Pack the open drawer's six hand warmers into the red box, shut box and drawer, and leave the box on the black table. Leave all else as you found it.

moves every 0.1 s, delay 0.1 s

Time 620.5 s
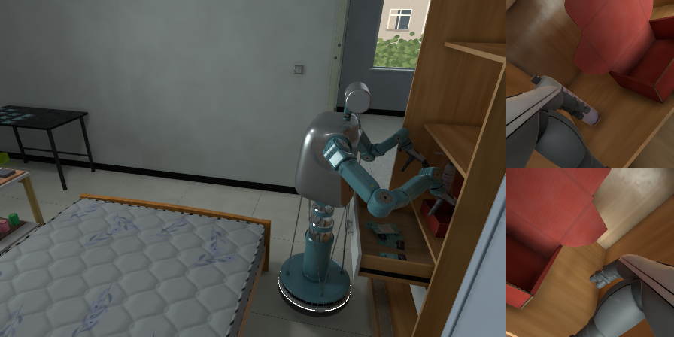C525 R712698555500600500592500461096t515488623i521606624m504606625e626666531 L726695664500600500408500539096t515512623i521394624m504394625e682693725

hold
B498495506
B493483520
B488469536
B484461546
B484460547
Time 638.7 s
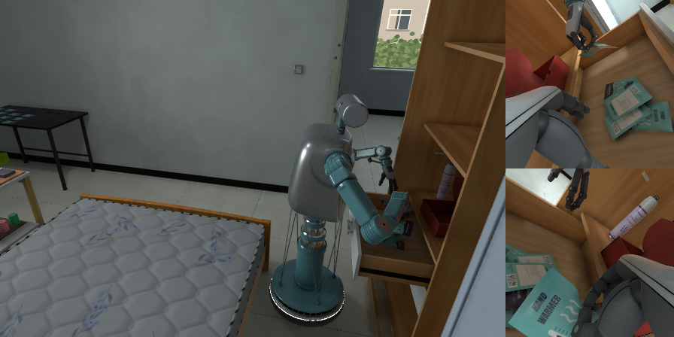C525 R684729590507600505577491563000t518530606i520546606m506545563e618687514 L693724666499600500475500597096t515512623i521394624m504394625e643702737

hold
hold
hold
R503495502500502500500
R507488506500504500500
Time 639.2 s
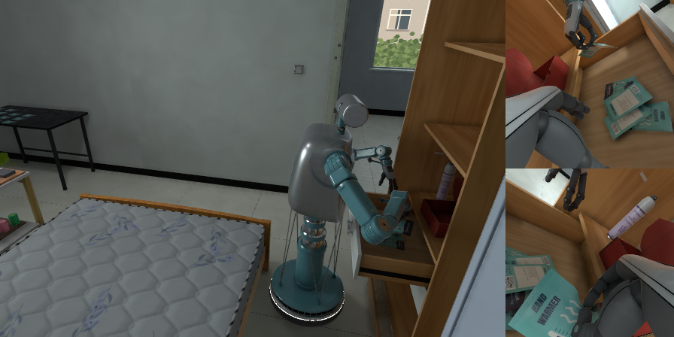C525 R684729590507600505577491563000t518530606i520546606m506545563e619687515 L693724666499600500475500597096t515512623i521394624m504394625e643702737

R513478511500507499500
R518469515501509499500t500502498
R522462517501511498500
R525460518500513498500
R529463516500514499500
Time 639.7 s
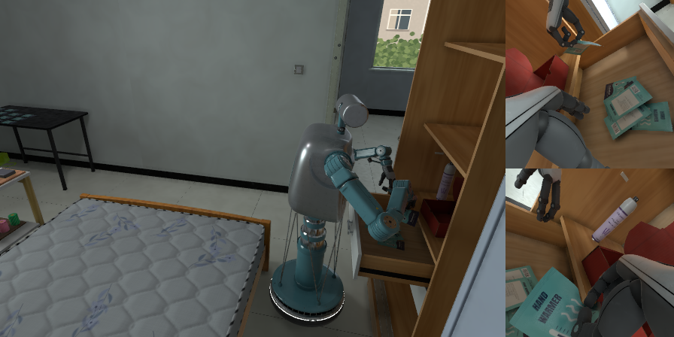C525 R693714597510599505586489550000t519531606i520546606m506545563e633686524 L693724666499600500475500597096t515512623i521394624m504394625e643702737

R533468512501513499500
R539476504501513498500e527486521
R544483498500513498500
R548487494500513498500
R550490492501513498500
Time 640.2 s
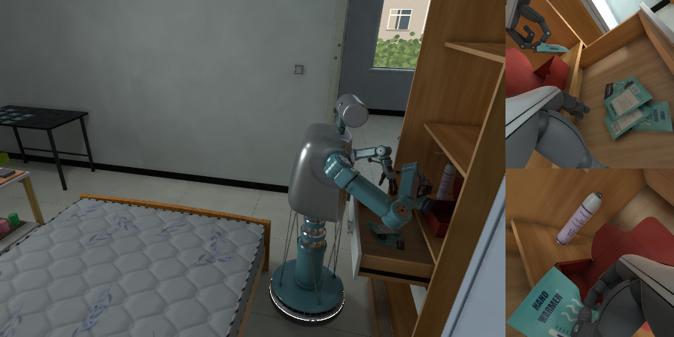C525 R714700600513599503595487527000t519531606i520546606m506545563e647679536 L693724666500600500475500597096t515512623i521394624m504394625e643701737

R548495492501513499500
R544502492500513500500
R536514494500514502500
R528528495500514503500
R518540497499511503500
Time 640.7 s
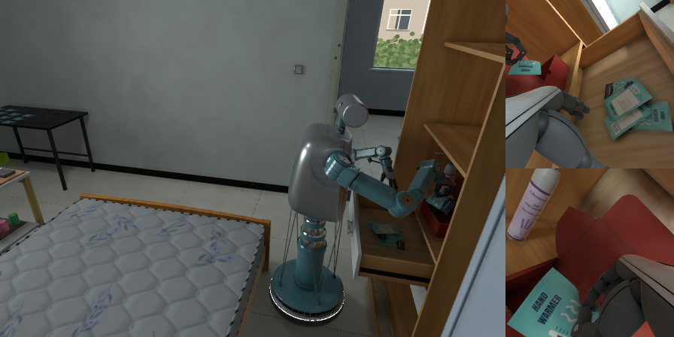C525 R736701596511599501599489502000t519531606i520546606m506545563e655677548 L693724666499600500475500597096t515512623i521394624m504394625e643701737

R511548498499508503500e500512514
R506551499500504502500
R503548499
R503541500
R504534499
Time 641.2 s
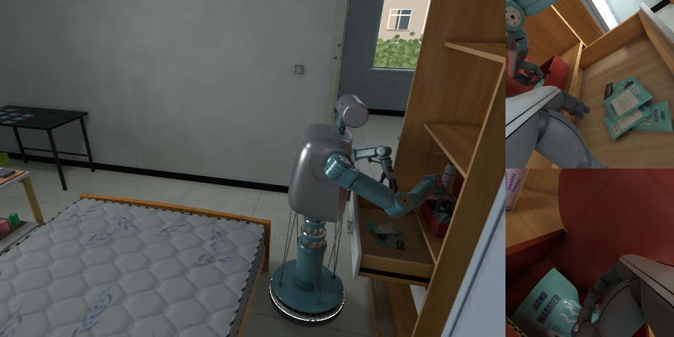C525 R741726595507600499599493492000t519531606i520546606m506545563e654684555 L693724666499600500475500597096t515512623i521394624m504394625e643702737

R503524499
R502514499t499502499
R500506500t499500500i500503500m500500502
R498502500t499496500i498515502m500499504
R498499500t499493501i497523502m500499509
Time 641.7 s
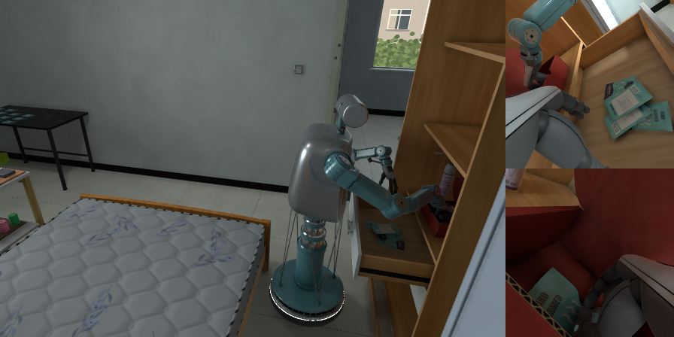C525 R742735595507600500599493492000t518531606i520548606m506545564e653687557 L693724666500600500475500597096t515512623i521394624m504394625e643702737

R499497500i497520501m500499506
Rm500500506
Rm500500504
Ri500501500
hold
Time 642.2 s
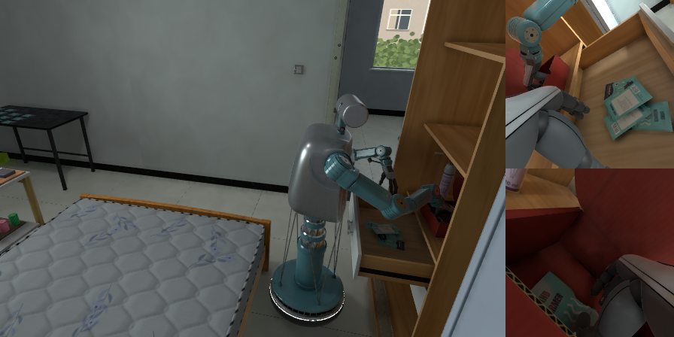C525 R742734595508600499599492492018t517524607i517570607m506544573e653687556 L693724666499600500475500597096t515512623i521394624m504394625e643702737

R500499500t499497499i500502500
R500493500t499497500
R500485499
R499474499500497500500t499493501i499507500
R498464500500494500500t498489508i498512508e504485487
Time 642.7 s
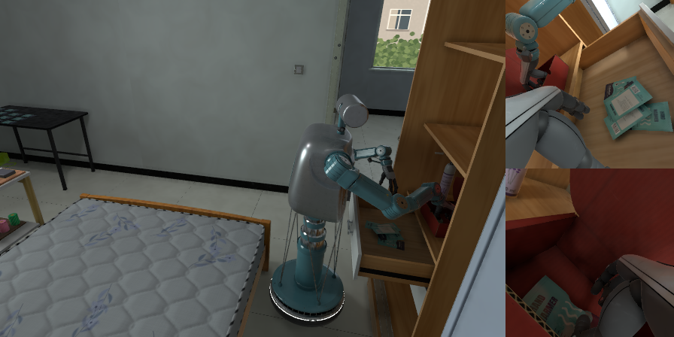C525 R742728595508600500600492494023t516520607i517573607m506544574e653685554 L693724666499600500475500597096t515512623i521394624m504394625e643702737

R496459500500489500500t499486514i499516517e504482483
R493459501500485500500t499487516i499512516e502483481
R486465502500483500500t501493510
R479472503501482500500t502497504i500501502
R470479503501481500500t501499501
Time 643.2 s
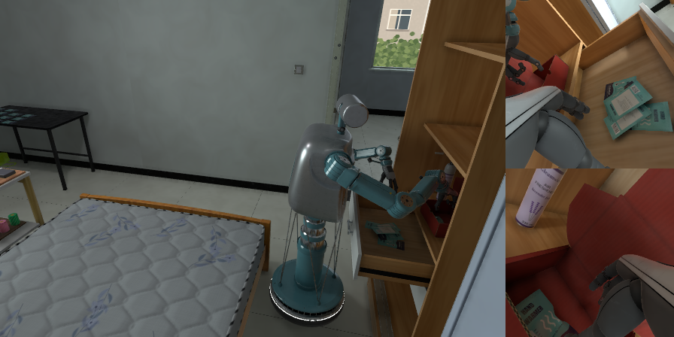C525 R736709596508600502598491520048t516504624i515590625m506544574e653678544 L693725666499600500475500597096t515512623i521394624m504394625e643702737

R464486504500481500500t500500499i500497496
R461493505500481500500t499505493i500491488
R462498507501482501500t500511484i501488483
R466508509501482501500t500510484i501491487
R470518512501481500500t499503491i501498493
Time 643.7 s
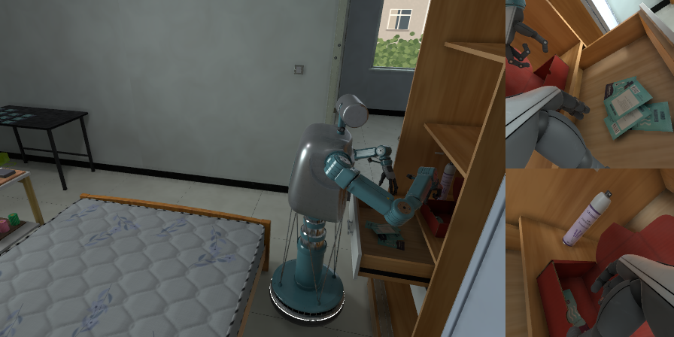C525 R716705599508600505585491552031t516514611i516577609m506544574e645680533 L693724666499600500475500597096t515512623i521394624m504394625e643702737

R473526513500481500500t499503495i500499498
R474529514500481500500t500503498i500498499
R474530515501482500500t500502498i500499500
R474531515501482500500t500501500i500498500
R475531514500481500500i500500501
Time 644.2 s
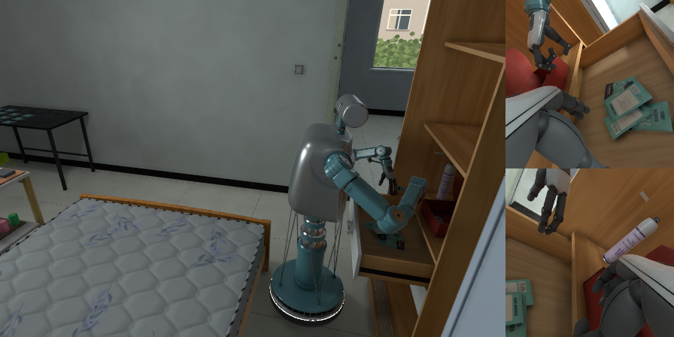C525 R702721607506599508562490578028t516517607i516576607m506544574e639687530 L693724666499600500475500597096t515512623i521394624m504394625e643702737

R475531514500481500500i500501500
R475531514501482500500t501500500i500501500e495508502
R476532514501482500500e496508504
R480535512500481500500t500500499
R483539511500481500500
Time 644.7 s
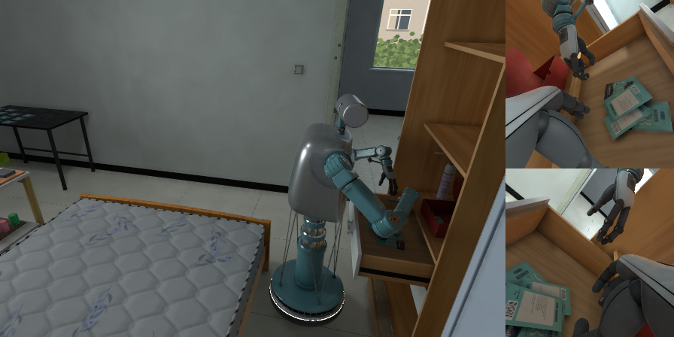C525 R689738615503599510531489594028t516518607i516576608m506544574e636693532 L693724666500600500475500597096t515512623i521394624m504394625e643702737

R486543509500482500500
R489545508501482500500
R491544506500482499500
R493540505500484499500
R495529504500488499500
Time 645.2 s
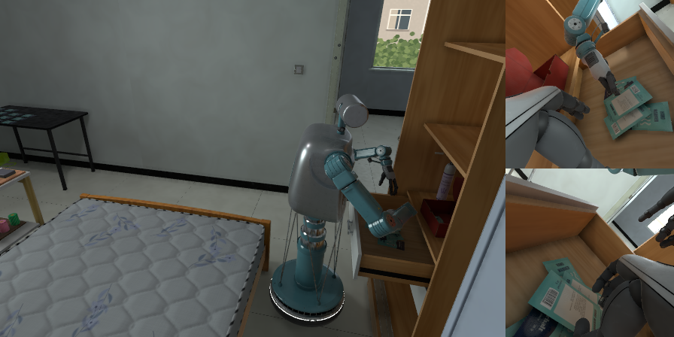C525 R683761619500599511499489599027t516518606i516576608m506544574e636700542 L693724666499600500475500597096t515512623i521394624m504394625e643702737

R496518502500493500500
R499509500500497500500
R500503500
hold
hold
R500502500
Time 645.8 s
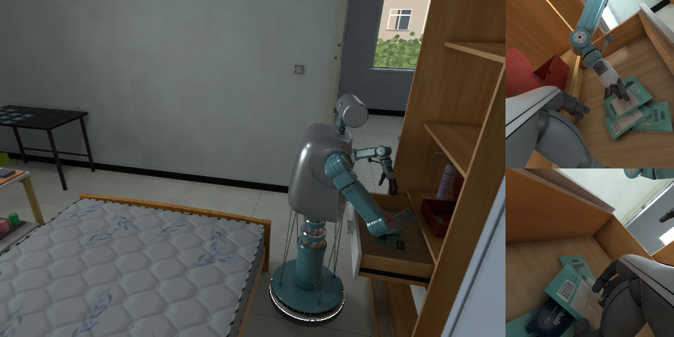C525 R682766619499599512493488599027t516518606i516576608m506544574e636701546 L693724666499600500475500597096t515512623i521394624m504394625e643702737

R500504500
R500507500
R501510500
R501512500
R500511500
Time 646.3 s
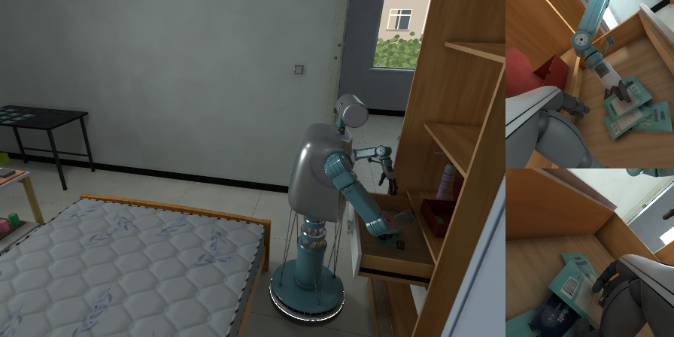C525 R683770619499599512493488599027t516518606i516576608m506544574e636703548 L693724666499600500475500597096t515512623i521394624m504394625e643702737

R500508500
R500506500t500502500i500497500
R500503501t501505500i501495500
R500501502
R499500503i501495500
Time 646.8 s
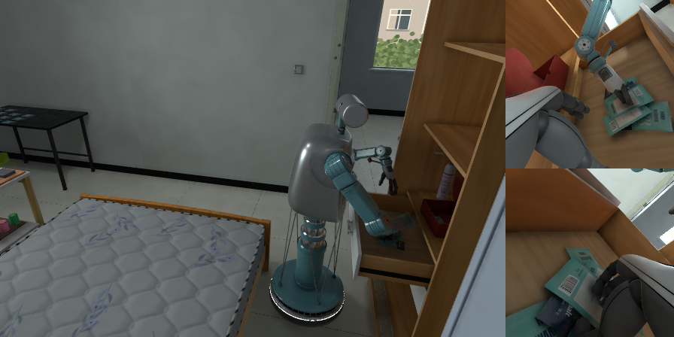C525 R683773620499599512493488599023t516520606i517573607m506544574e636704549 L693724666499600500475500597096t515512623i521394624m504394625e643702737

R499500503i500495500
R500500503t500501500i500495500
R500500503t499496500i500495500
Ri501495500
R500500502i501495500
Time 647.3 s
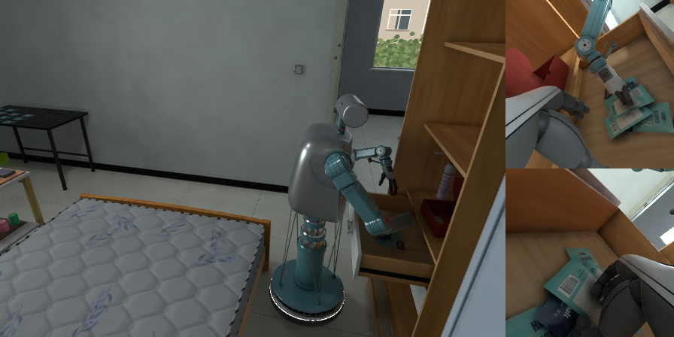C525 R682773621499599512493488599019t516521606i517566608m506544574e636704550 L693724666499600500475500597096t515512623i521394624m504394625e643702737

R500500503t500499500i500495500
R500500503i500495500
R500500503i500495500
R500500502i500495500
R499500502i501495500
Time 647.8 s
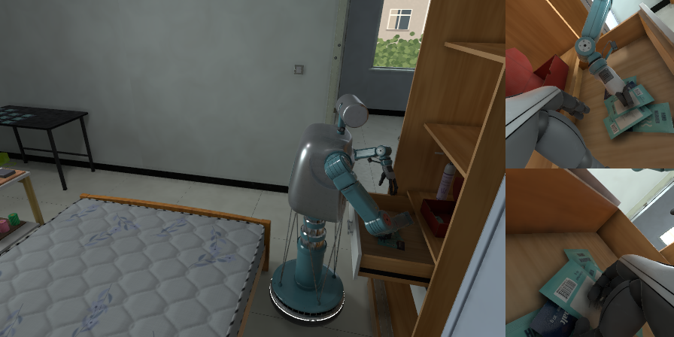C525 R682772623499599512493488599018t516519606i518559608m506544574e636704551 L693724666499600500475500597096t515512623i521394624m504394625e643702737

R499500502i501495500
R500500503i501495500
R500499503i500495499
R500499502i500495499
R500500502i501495499
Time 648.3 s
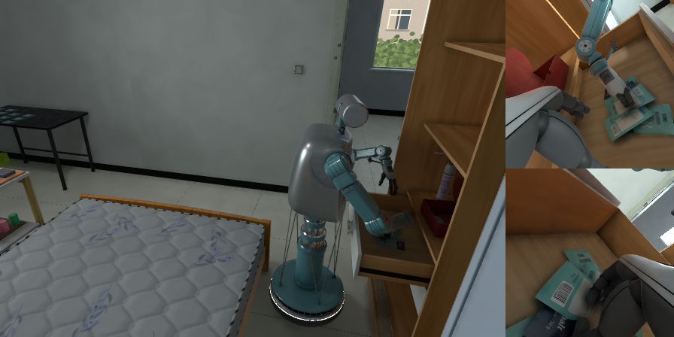C525 R682772624499599512493488599015t516519606i519552608m506544574e636704552 L693724666499600500475500597096t515512623i521394624m504394625e643702737

R500500502t500501500i500499500
Rt500504499i500498498m500500499
R500500501t501507499i501496497m500500497
hold
R500498500t501505499i501495497m500500497
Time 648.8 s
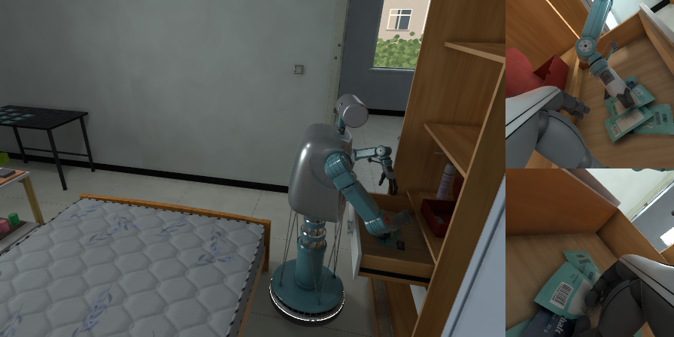C525 R682772624499599512493488599008t517523606i520549607m506544572e636704552 L693724666499600500475500597096t515512623i521394624m504394625e643702737

R500496500t500505499i500495498m500500497
R500494501m500500497
R500491501500501500500t500504499m500500497
R501485501500504500500m500500497
R501479499500507500500t500503500m500500497e500492485
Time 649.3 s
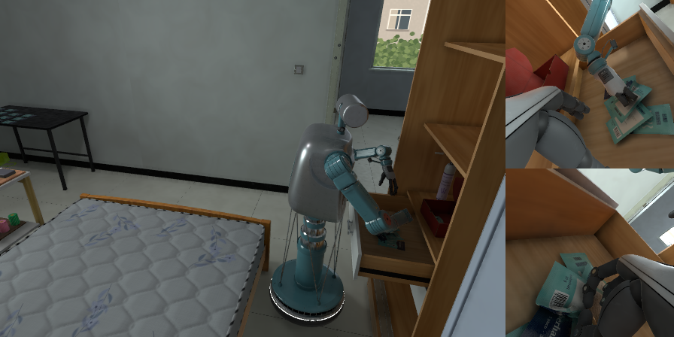C525 R682769625499599512494488599000t517529605i521544605m506544568e636703550 L693724666499600500475500597096t515512623i521394624m504394625e643702737

R501473498500511500500m500500497e499491479
R500470495499515500500m500500497
R500468492499517500500m500501498
R502467489500517500500t501502499
R502467487500517501500m500501499
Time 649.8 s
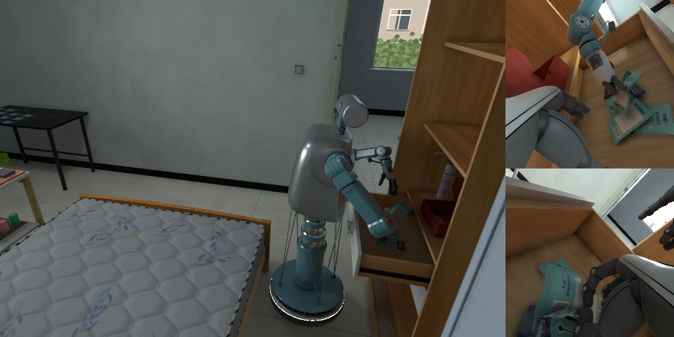C525 R683754622503599510518490598000t517531606i521544605m506544563e634698538 L693724666499600500475500597096t515512623i521394624m504394625e643702737

R502468486500518501500
R502468486499518501500
R501468486499518501500
R501470487500516501500
R501474488500514500500
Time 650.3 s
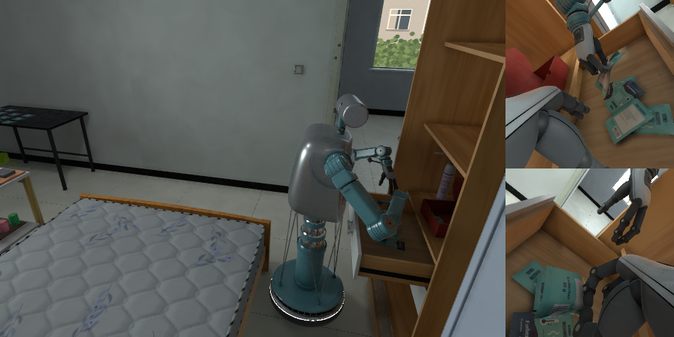C525 R684736615505600508549491587000t517532605i521544606m506545563e630695530 L693724666499600500475500597096t515512623i521394624m504394625e643702737

R501481491500511500500
R501488494500507500500
R501494498
R501498500499501500500
R500500500
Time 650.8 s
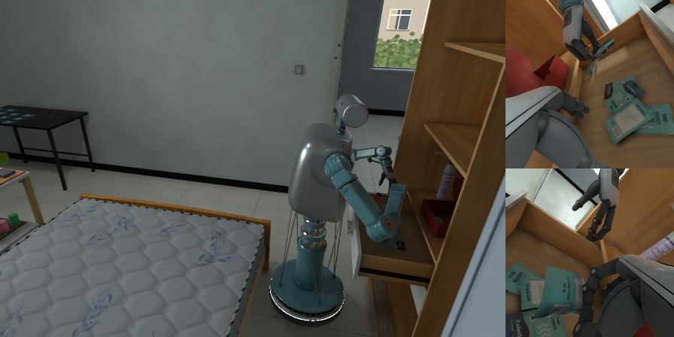C525 R684729611506600507561491579000t517532605i521544606m506545563e630694528 L693724666499600500475500597096t515512623i521394624m504394625e643702737

hold
hold
hold
hold
hold
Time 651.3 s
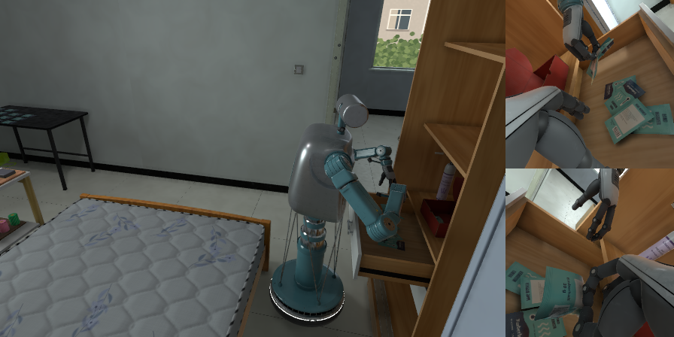C525 R684729611506600507561491579000t517532605i521544606m506545563e630694528 L693724666499600500475500597096t515512623i521394624m504394625e643702737

hold
hold
R503494499501502500500
R507487497501505500500
R514476495500510499500
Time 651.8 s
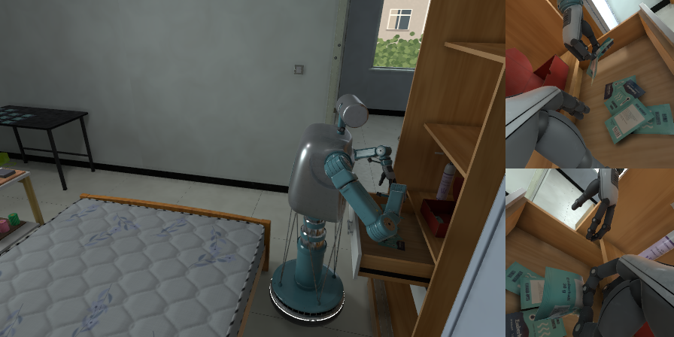C525 R685727611506600507562490577000t517532605i521544606m506545563e630694528 L693724666499600500475500597096t515512623i521394624m504394625e643702737

R520466493500513498500
R524459491501516498500
R526457489501518498500
R529461490501518498500
R534467490501518498500
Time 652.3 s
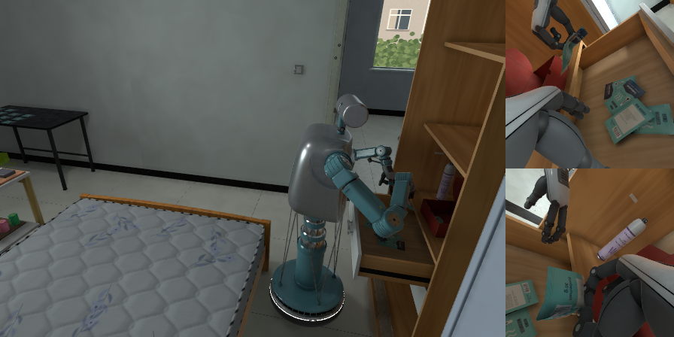C525 R697708606511599506581487558000t517532605i521544606m506545563e639688531 L693724666499600500475500597096t515512623i521394624m504394625e643702737

R541476491501518498500
R546484491501517498500
R549490492501517497500e518488518
R550492492501518497500e518488520
R549496492501518498500e518489523
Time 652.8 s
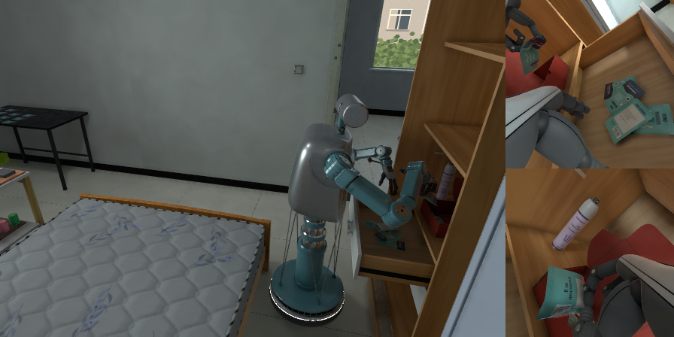C525 R721697601516599504594483528000t517532605i521544606m506545563e649681540 L693724666500600500475500597096t515512623i521394624m504394625e643701737

R547502492501517500500
R541514493500516502500
R534526495500515505500
R524538497499512506500
R515546498499509505500
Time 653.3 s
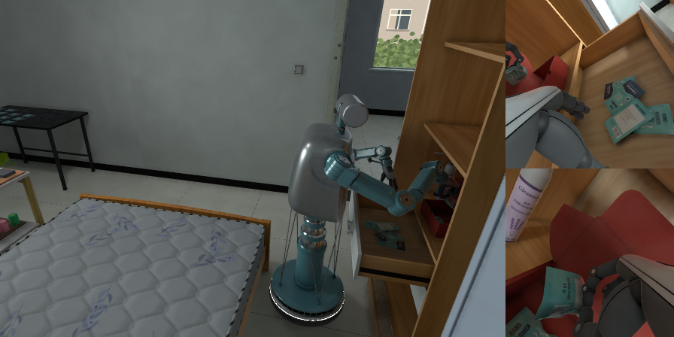C525 R742704597511599501599489499000t517532605i521544606m506545563e657678555 L693724666499600500475500597096t515512623i521394624m504394625e643701737

R507550499500505503500
R501548500500502501500
R496542500
R493534501
R494524501e494510497
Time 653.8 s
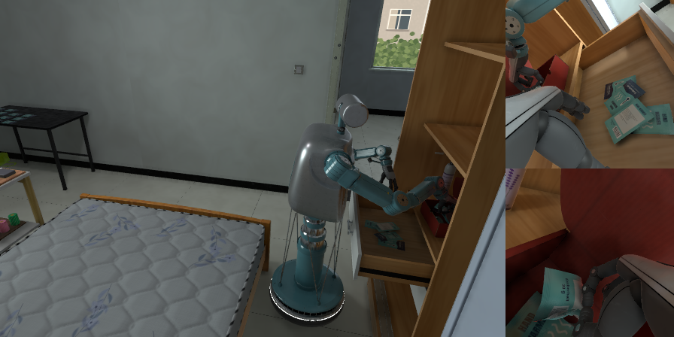C525 R744728597507600499599493492000t517532605i521544606m506545563e654686559 L693724666499600500475500597096t515512623i521394624m504394625e643701737

R496515501i499499499
R498506500t500499500i499504500m500499503
R499502500t500494502i497515502m500499506
Rt499492502i496523503m500497509
Ri497521502m500499508
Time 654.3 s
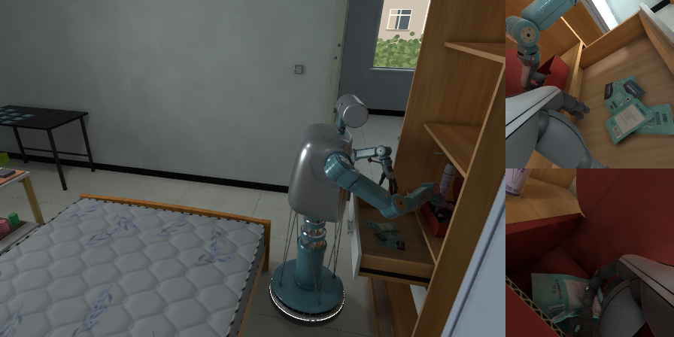C525 R742733597507600499599493492005t517529606i520553607m506544567e653688559 L693724666500600500475500597096t515512623i521394624m504394625e643702737

Rt500496499i498513500m500500506
Rt500499499
hold
Ri499500500
R500498500
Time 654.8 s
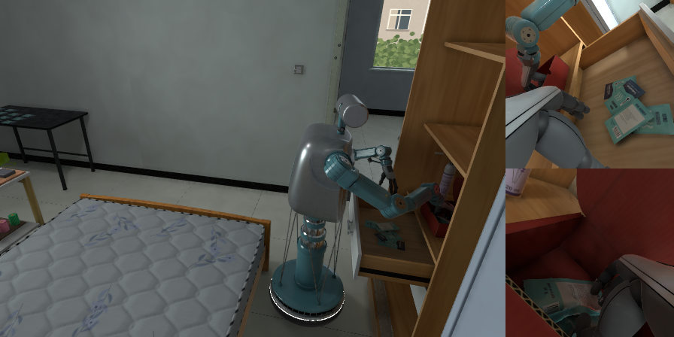C525 R742733597507600499599493492018t517524606i517570607m506543574e653688559 L693724666499600500475500597096t515512623i521394624m504394625e643702737

R500497500
hold
hold
hold
hold
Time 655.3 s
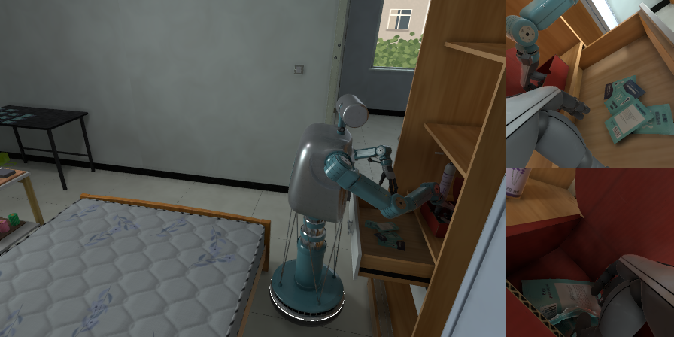C525 R742732597507600499599493492018t517524606i517570608m506543574e653687559 L693724666499600500475500597096t515512623i521394624m504394625e643702737

hold
hold
hold
hold
R500493499t500497500i500503500
R499484499500499500500
